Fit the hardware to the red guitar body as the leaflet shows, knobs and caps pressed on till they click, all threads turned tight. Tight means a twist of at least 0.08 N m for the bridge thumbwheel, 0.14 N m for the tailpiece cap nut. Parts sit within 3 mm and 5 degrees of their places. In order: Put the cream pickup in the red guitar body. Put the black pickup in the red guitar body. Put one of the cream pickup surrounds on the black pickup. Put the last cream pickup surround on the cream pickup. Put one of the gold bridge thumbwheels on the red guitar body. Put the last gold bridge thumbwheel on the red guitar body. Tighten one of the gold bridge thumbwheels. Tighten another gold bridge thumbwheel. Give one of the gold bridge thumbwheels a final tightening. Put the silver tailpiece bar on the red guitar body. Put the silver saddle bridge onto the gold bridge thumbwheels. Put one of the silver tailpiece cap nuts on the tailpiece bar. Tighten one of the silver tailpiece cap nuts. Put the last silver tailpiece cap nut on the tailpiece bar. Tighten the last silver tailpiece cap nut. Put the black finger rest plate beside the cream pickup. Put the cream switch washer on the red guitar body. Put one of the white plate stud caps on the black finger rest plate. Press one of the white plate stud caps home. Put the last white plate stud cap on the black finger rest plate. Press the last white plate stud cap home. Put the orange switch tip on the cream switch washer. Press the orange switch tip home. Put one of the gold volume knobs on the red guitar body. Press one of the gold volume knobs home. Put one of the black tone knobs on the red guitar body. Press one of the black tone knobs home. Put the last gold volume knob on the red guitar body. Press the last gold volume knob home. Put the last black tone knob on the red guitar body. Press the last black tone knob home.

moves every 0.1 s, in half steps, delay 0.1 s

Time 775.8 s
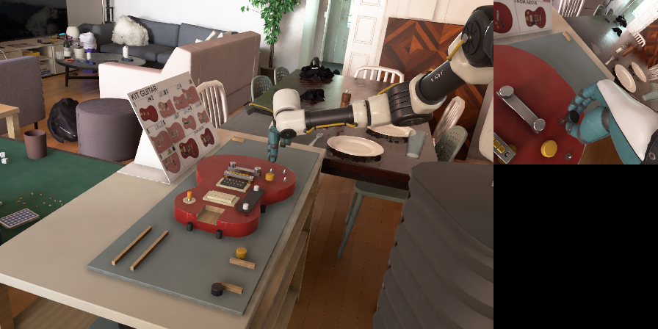C524 R530628552500600500504500600018t514529624i524561626m506563625r490543556l478542551e604564497

R503512494
R503520494
R501518496
R499510496
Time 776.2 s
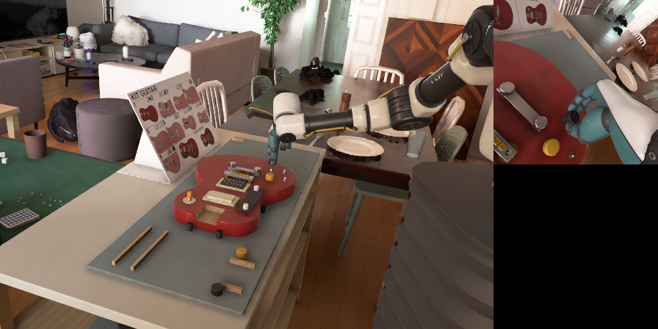C524 R530631552500600500504500600018t514529624i524561626m506563625r490543556l478542551e604566495

hold
R502498498
hold
hold
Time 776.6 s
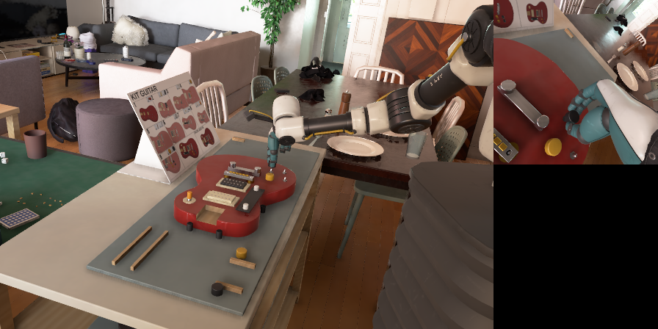C524 R530633552500600500504500600018t514529624i524561626m506563625r490543556l478542551e603568494

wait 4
R500496500
R498498502
R498502502502500498500
R498506500
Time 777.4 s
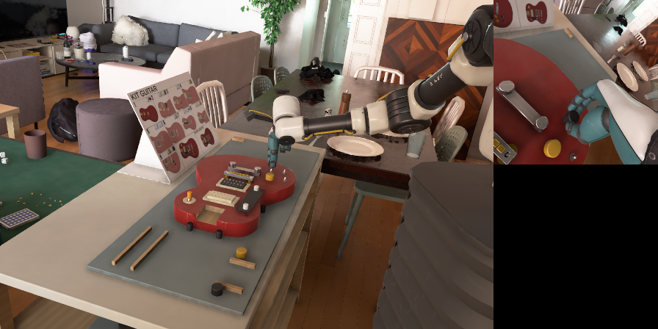C524 R530633552500600500504500600018t514529624i524561626m506563625r490543556l478542551e603568494

R500508498
R499510496
R501510496
R502510498
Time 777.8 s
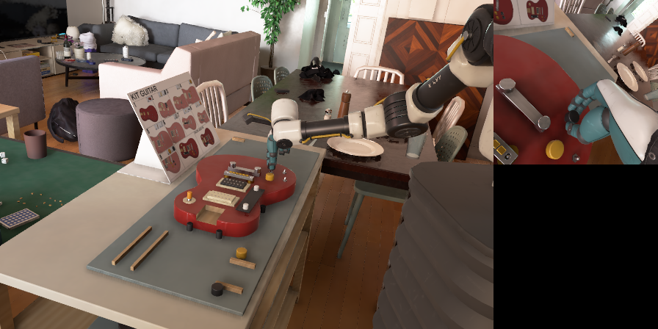C524 R530635552501600500504500600018t514529624i524561626m506563625r490543556l478542551e601570492

R502506498
hold
hold
hold
Rt501504499i500498499m500498499
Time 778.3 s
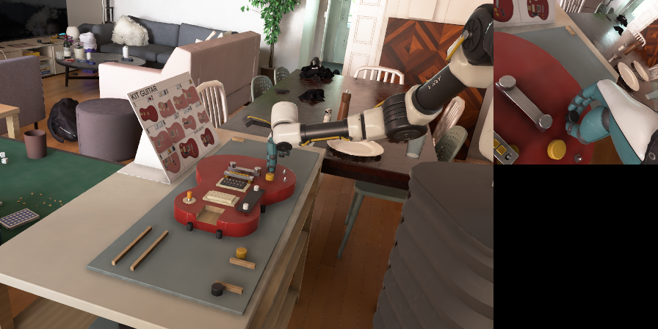C524 R530637552501600501504499600018t514529624i524561626m506563625r490543556l478542551e601571491

R500496498t501500500i500499500m500499500
R500494498t500498500i500502500m500502500
R500492498t500496500i500504500m500505500
R500488498t500493500i500510500m500509500r500499502l500499501
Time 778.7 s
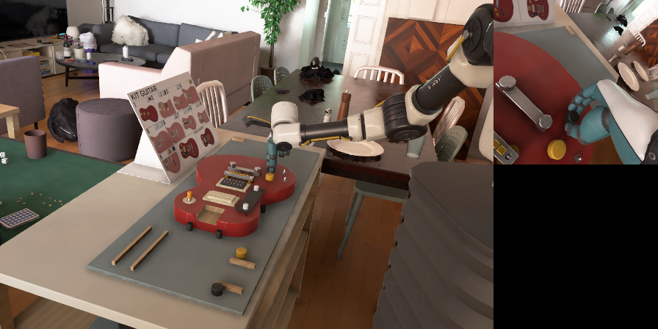C524 R530637552501600501504499600021t515527624i524563626m506564625r490543556l478542551e601571491

R502484498t500495500i500508500m500507500r500500504l501498505
R502474500t500498500m500503500r500498506l500499503
R501468504i500501500r500499503l501498503
R501472520r500497504l501498503
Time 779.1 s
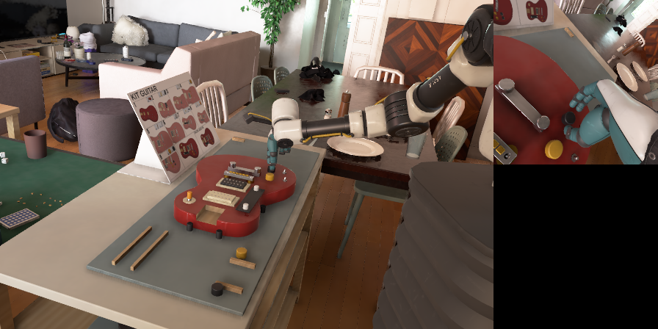C524 R530634553501600501504499600034t515522624i524571626m506571625r490542561l478540555e602569492

R504486532r500498503
R504502532r500499503
R502512518l500500501
R501518504r500501501l500500501
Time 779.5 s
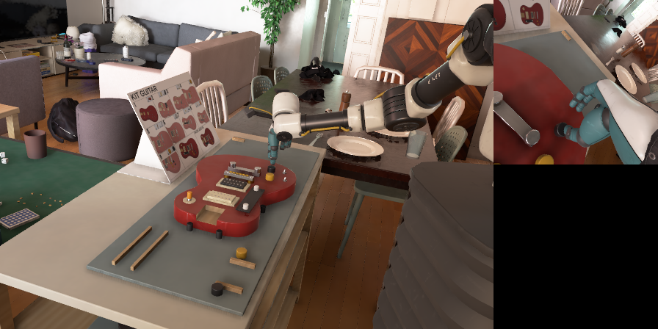C524 R531632558501600500504500600034t515522624i524571626m506571625r490539565l479538558e601567494

R500516498r500501501
R500516498l500501501
R502522498
R504522497t502501501
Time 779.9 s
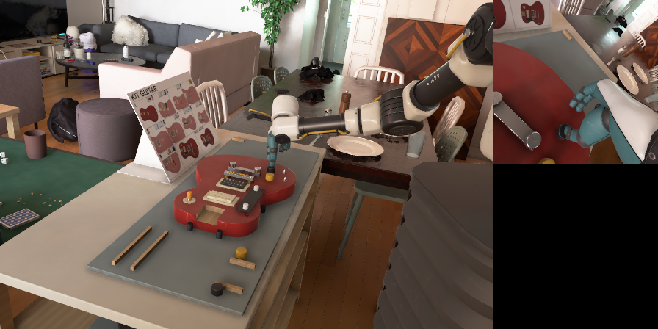C524 R530634559500600501504499600034t514522624i524571626m506571625r490540566l479539559e598569492

hold
hold
Rt503502501
Rt504502501
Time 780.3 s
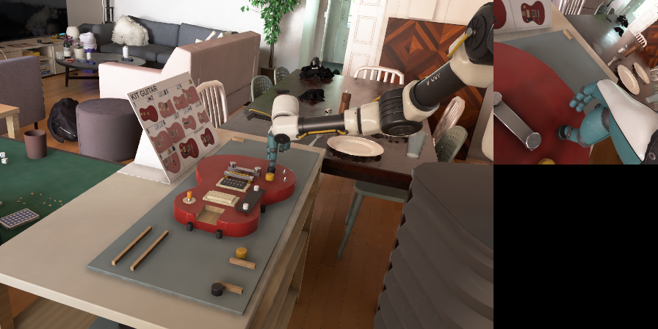C524 R530634559500600500504500600035t513521624i524571626m506571625r490540566l479539559e597569492

R503514494
R503502494502502500500t505503500
R502492488
R503482475
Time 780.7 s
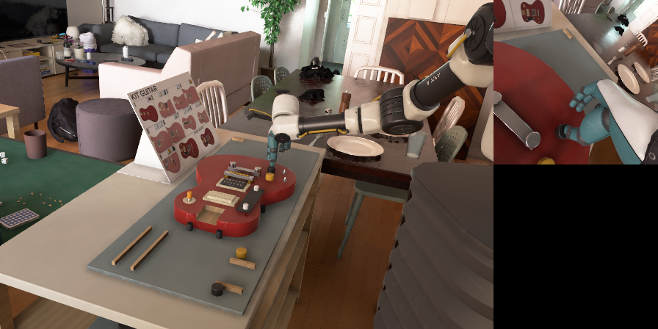C524 R531634559500600499504501600033t514523625i524571626m506571625r490540566l479539559e598568493

R499484464
R500498460t499499500
R502516467t498499500
R501526482
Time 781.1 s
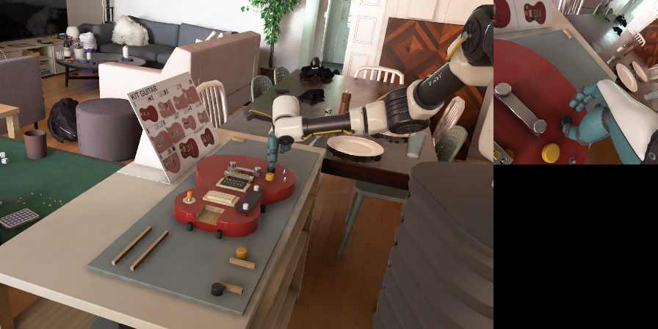C524 R531633553500600500504500600032t517524625i524571626m506571625r490540566l479539559e602568494

R499524494t498499500
hold
hold
hold
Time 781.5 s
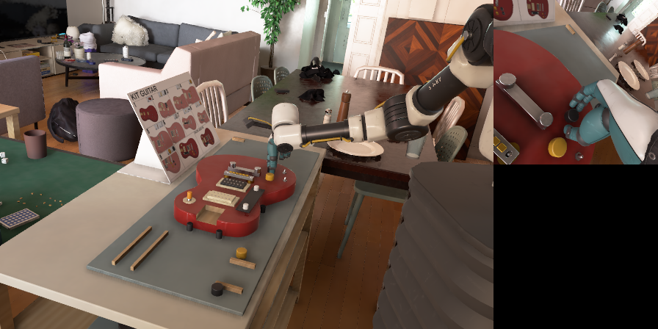C524 R531638552500600500505500600033t515523625i524571626m506571625r490540566l479539559e601571491

hold
Rt500506500i500494500m500495500
hold
Rt500506500i500494500m500495500
Rt500505500i500494500m500495500
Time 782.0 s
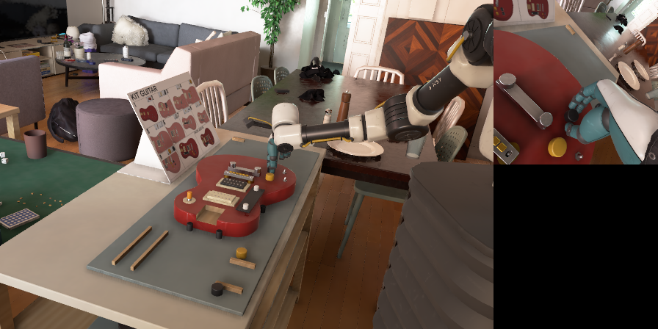C524 R531638552500600500504500600024t515528625i524566626m506567625r490540566l479539559e601571491

Rt500505500i500499500m500495500
Rt500500499m500497500
Rt500505499i499495499m500498499
Rr500500497l500500498
Rt500505499
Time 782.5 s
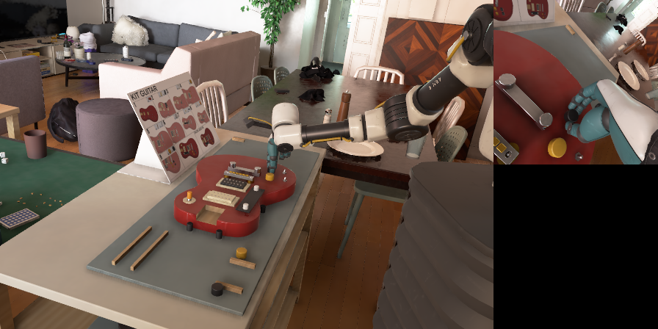C524 R531638552500600500504500600019t515530625i524564626m506564626r490541566l479539559e601571491

R500494498r500500497l501500497
R500492498r500501498l501501498
R500490498r499501498
R502488498
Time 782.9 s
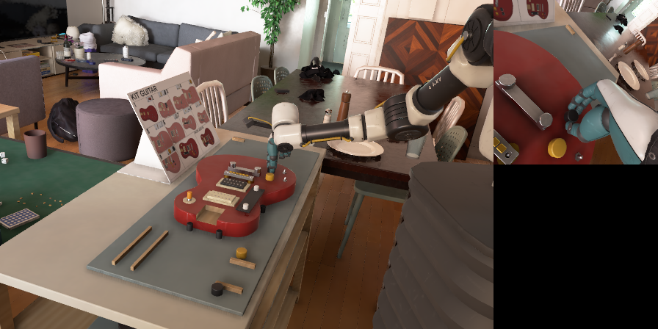C524 R531637552500600500504500600019t515530625i524564626m506564626r490541562l479540556e601571491

Rt501506499m500498499l500500499
Rt501506498i499495498r500500499
Rr500500498l500500499
Rm500498499
R500492498l500500499
Rt500503499i500497499m500499499
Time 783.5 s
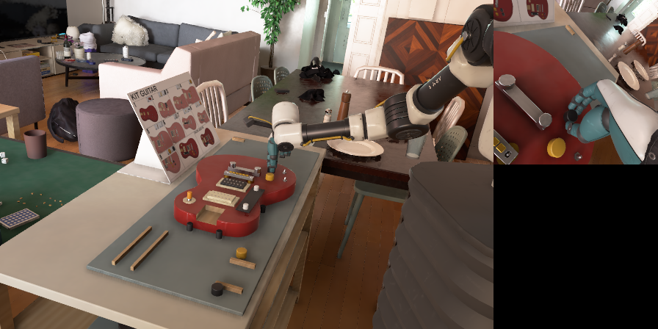C524 R531637552500600500504500600019t515530624i524564626m506563625r490541560l478540554e602571491

R500492498500498500500t500501500i500501500m500501500r500500501l500500501
Rt500498500i500503500m500502500l500500501
R502492498t500496500i500505500m500504500
R502490498t500492500i500507500m500507500r500500501l501500501
R502486498t500494500i500505500r500500502l501500502
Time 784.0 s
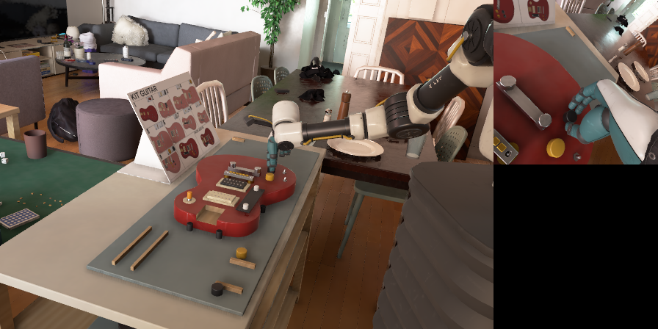C524 R530636552500600500503500600024t515528624i524567626m506566625r490541560l478540555e602570492

R501476496t500497500r500500503l500500502
R501464490500498500500i499500500
R494456471500488500500r500500502l500500502
R490460441500474500500r500500502
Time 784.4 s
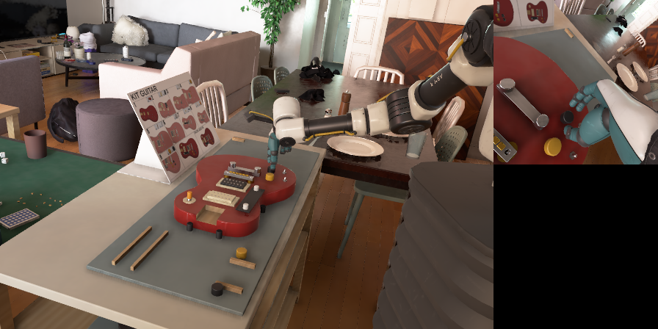C524 R531632551500600500503500600035t515522624i524572626m506572625r490541563l478540557e604567494

R484472411500460500500
R479484392500452500500
R478492384498448500500r500499501l501499501
R475498378498446500500
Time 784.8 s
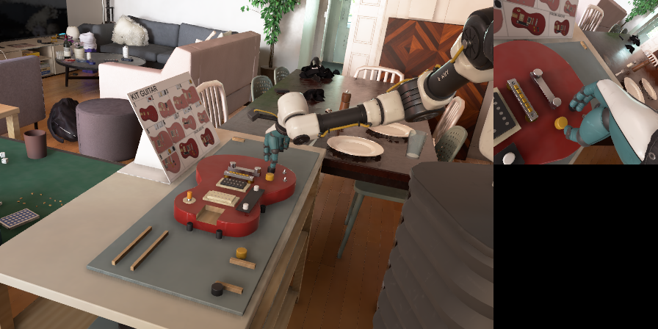C524 R527627537500600501480499598035t515522624i523572626m506572625r490541565l478540558e612561499

R475498380498446500500
R475500380500446498500
R475498382500446498500
R475498380498446500500
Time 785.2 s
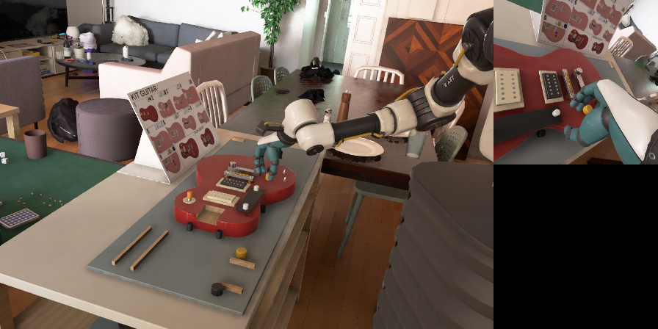C524 R523627513500600501446499584035t515522624i523572626m506572625r490540566l479539559e617566494

R475498380498446500500
R475498378500446500500
R475498380500448500500
R475498382500448500500
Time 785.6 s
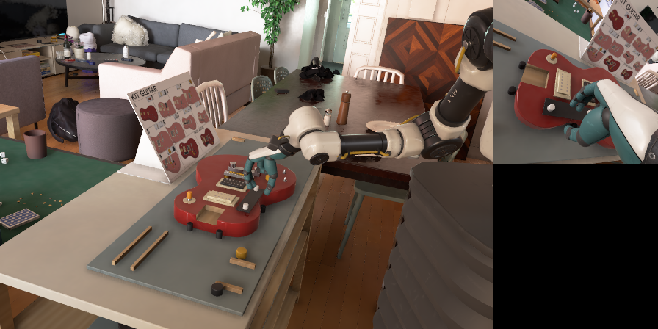C524 R518627490500600501419500559035t515522624i523572626m506572625r490540566l479539559e618580481

R475502382498446500500
R475506380498446500500
R477516392500450500500
R481534408500458500500
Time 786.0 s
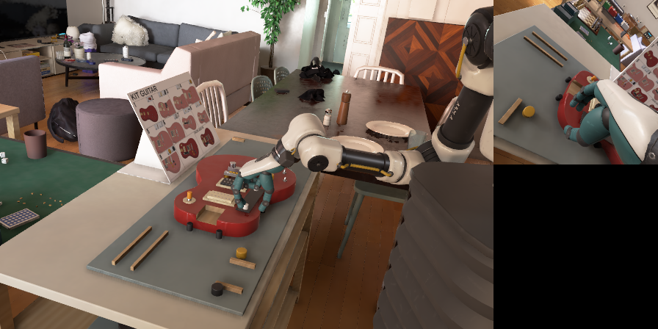C524 R513627467500600500404500526035t515522624i523572626m506572625r490540566l479539559e615592462

R487544435500470500500
R493544465498484500500
R498530486
R502514498
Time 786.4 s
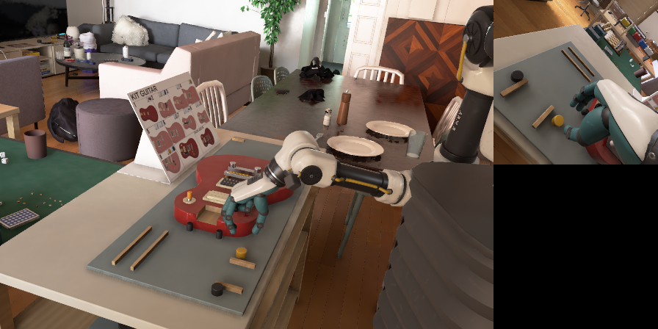C524 R510635453500600500400500505035t515522624i523572626m506572625r490540566l479539559e613597448

hold
hold
hold
hold
hold
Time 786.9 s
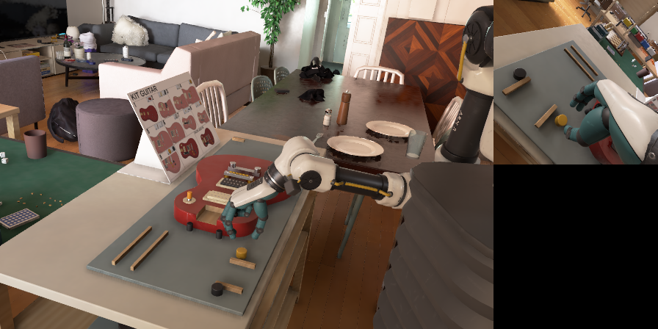C524 R510637453500600500400500504035t515522624i523572626m506572625r490540566l479539559e613597448

R498500498
hold
hold
hold
R502508500502500500500
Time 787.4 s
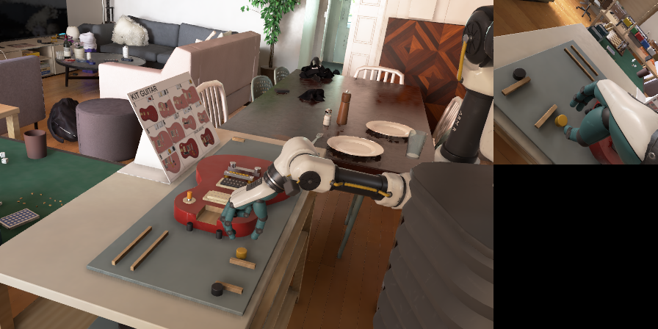C524 R510637453500600500400500504035t515522624i523572626m506572625r490540566l479539559e613597448

R504522499
R504540499
R500550498
R500546498
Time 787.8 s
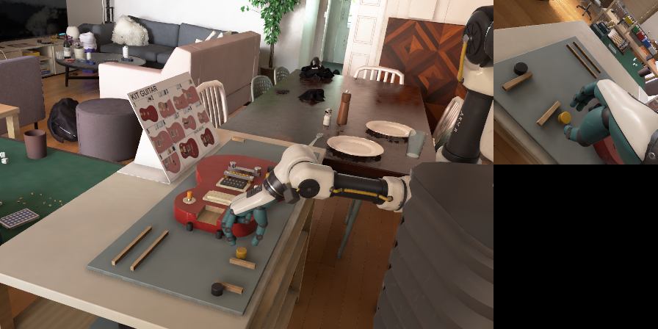C524 R510643453500600501400500504035t515522624i523572626m506572625r490540566l479539559e613597447

R500530498
R500514498
hold
hold
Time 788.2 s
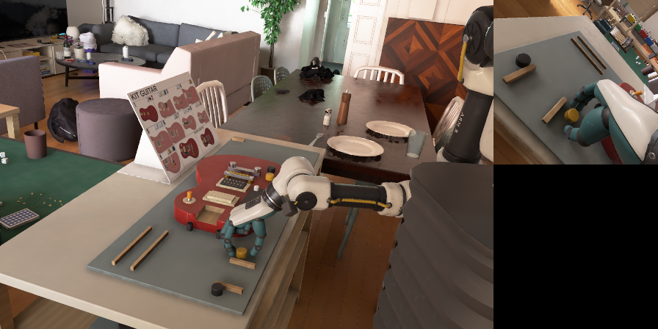C524 R510649453500600500400500504035t515522624i523572626m506572625r490540566l479539559e613597445

hold
Rt500505500i500494500m500495500
hold
Rt500505500i500493500m500495500
Rt500504500i500493500m500495500
Rt500504500i500493500m500495500
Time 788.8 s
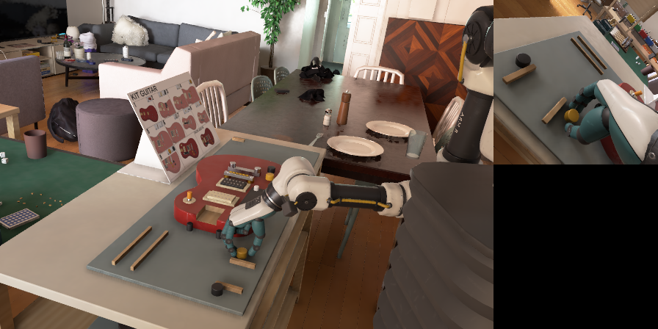C524 R510649453500600501400500504024t515527624i523566626m506567625r490540566l479539559e613597445

Rt501500500i500498499m500495500
Rt501500500m500494500
Rt501504499i500496499m500499499
Rt500509498i500494499m500499499r500500499l500500499
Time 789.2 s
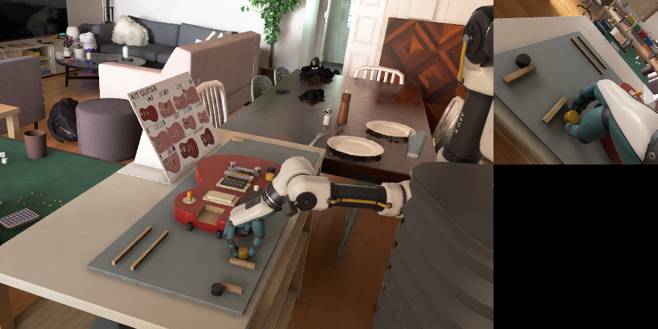C524 R510649453500600500400500504020t515526625i524562626m506561626r490540566l479539559e613597445

Rt500512497i499493499m500498498r500500497l500500497
R500492498t501510498l501500497
R500480498r500500497
R500460500r500500497l501501498
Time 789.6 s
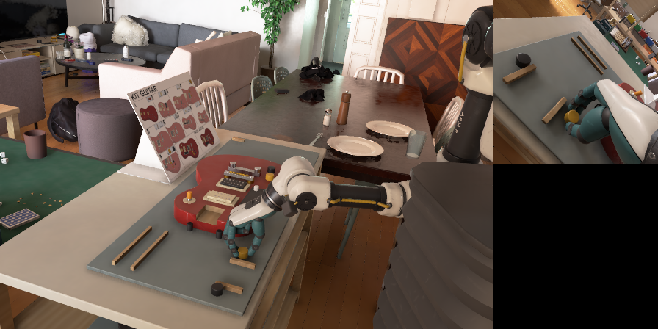C524 R510649453500600500400500504018t514529624i524561626m506562625r490540563l479539557e613597445

R501438504500502500500l500500498
R506422517500512500500r500500497l500500498
R513416537500526500500l500500498
R520426560500544500500i499493498r500501497l500501498
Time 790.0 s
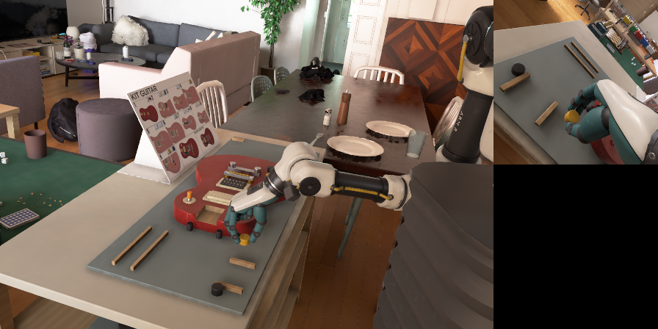C524 R510638455500600501400500507018t514529624i524561626m506561625r490540560l479539555e614597448

R527450581500558500500t502510498m500497499l500501498
R531474593500568500500t502511497i499492497m500496498
R534488596502570500500t502512496r500501499l500501499
R534494598502572500500t502512497l500501499
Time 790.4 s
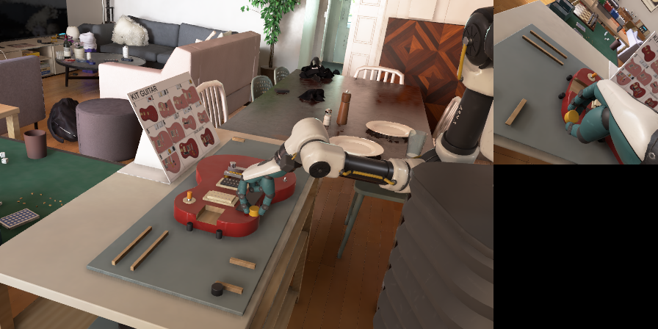C524 R516628469500600500409500542017t514529624i524561626m507561625r490541558l478540552e618592461

R534498600502572500500r500501499
R532498599500572500500r499501499
R532498601500572500500
R532498601502572500500
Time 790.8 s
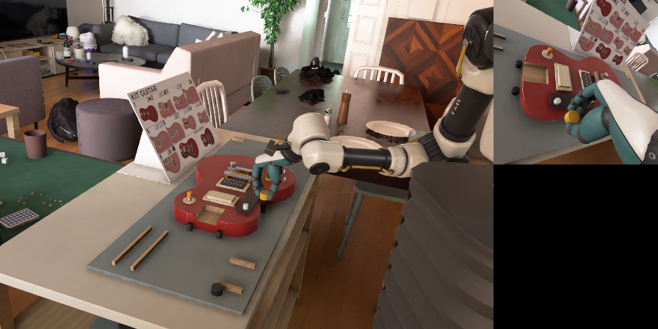C524 R523627489499600500440500580017t514529624i524561626m507561625r490542557l478541551e619586473

R534498598502570498500
R534498598500570498500
R532496599500572500500
R532496599502572500500t503512497i498492498m499496499r500501499
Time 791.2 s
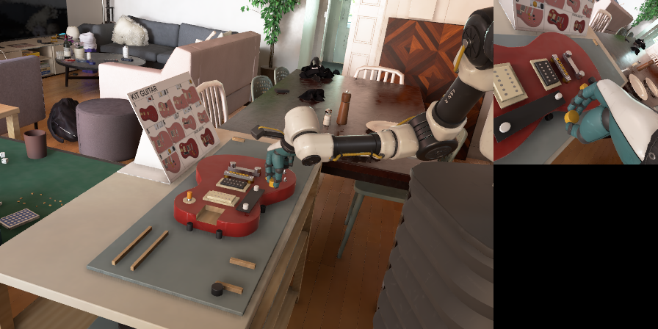C524 R530627509500600500483500599017t514529624i524561626m507561625r490542556l478541551e615578484

R532496599502572500500
R531502593500568500500
R530508585500562500500
R523516563500546500500
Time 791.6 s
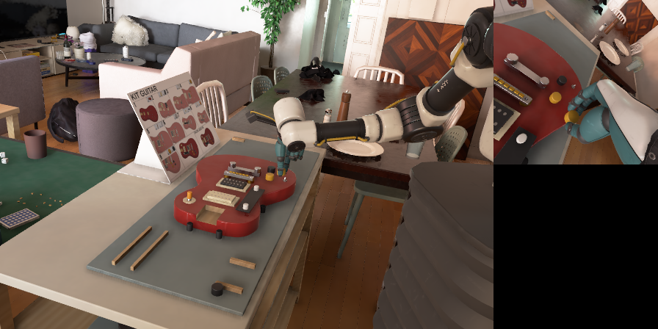C524 R536628529499600500532500595017t515529624i524561626m506561625r490543556l478541551e609571491

R513520539502528498500
R506518515502514498500
Rt502509498i499493498m500499500
R502500500
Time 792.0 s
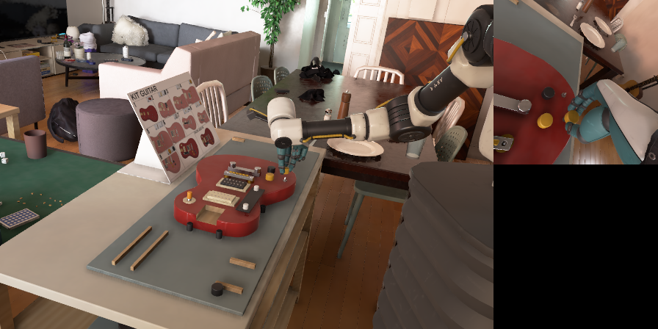C524 R539632538500600500553500585017t515529624i524561626m506561625r490543556l478541551e603572490

Rm500498499
hold
hold
R502496498500500502500
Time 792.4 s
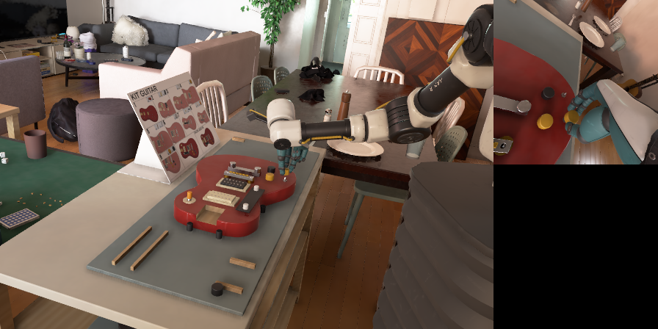C524 R540632538500600501553499585017t515529624i524561626m506561625r490543556l478541551e602572490

R504498499
R504498501
R504500501
R502502500
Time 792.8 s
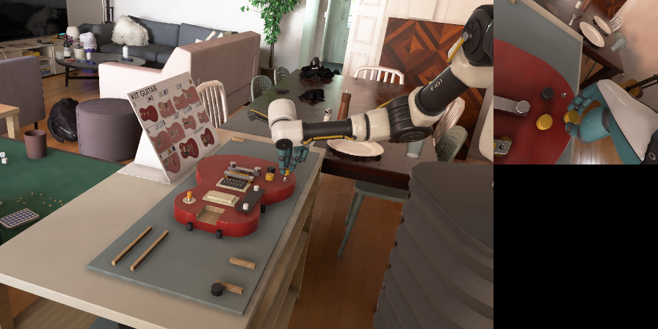C524 R540632539499600501553500585017t515529624i524561626m506561625r490543556l478541551e603572490

R502506498
R499510496
R499512496
R500512498
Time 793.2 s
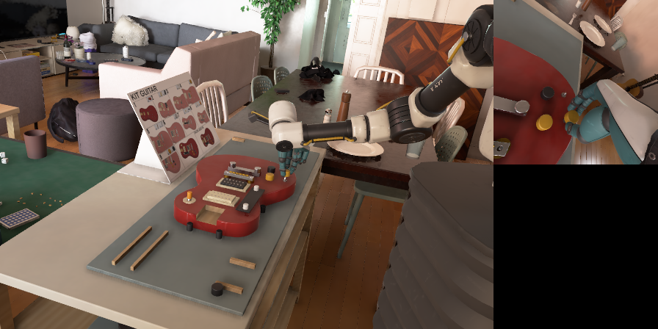C524 R540634539499600500553500585017t515529624i524561626m506561625r490543556l478541551e603573490

R502512498
R500506498
hold
hold
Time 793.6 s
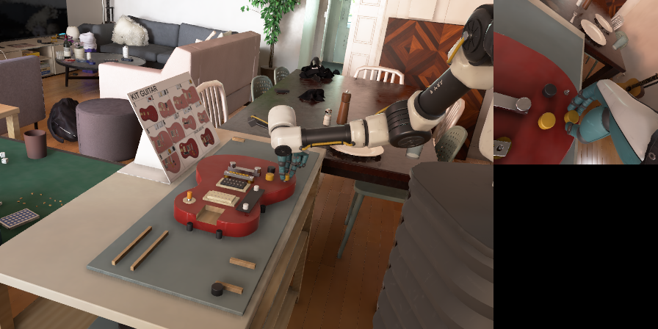C524 R540637539499600500553500585017t515529624i524561626m506561625r490543556l478541551e602574488

hold
hold
Rt501507498i499494498m500499499
R500496498500498500500t500502500i500498500m500499500
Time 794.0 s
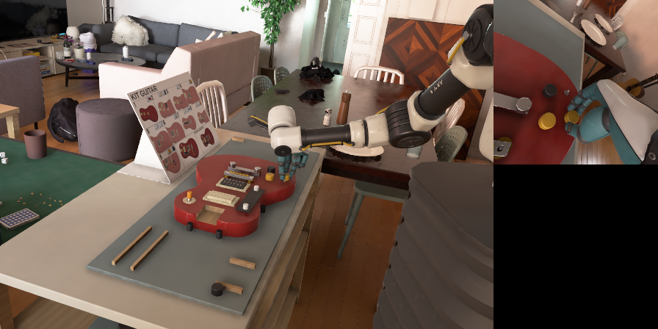C524 R540637539499600500553500585017t515529624i524561626m506561625r490543556l478541551e602574488

Rt500499500i500501500m500501500
R502494498t500497500i500503500m500503500
R502488498t501495500i500505500m500505500
R502484498t501492500i499511499m500509500r500498504l500500503
